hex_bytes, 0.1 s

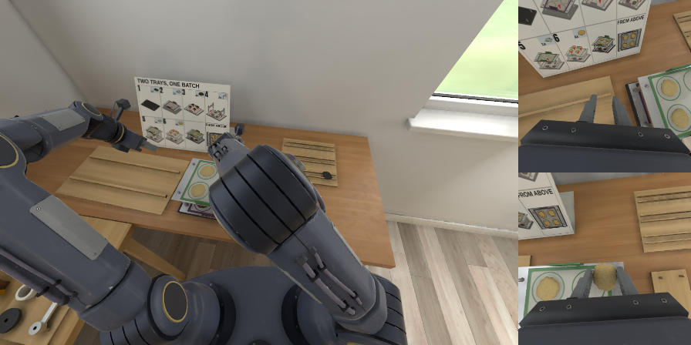R -64 570 457, 9 87 48, 98 0 -17, 45. L -386 523 506, 26 87 43, 86 0 -50, 28. Base. Camera 719, 0 80 60, 100 0 0

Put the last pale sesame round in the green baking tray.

7A678B8148008008009907FC7FC7FF800800800BDD800800800
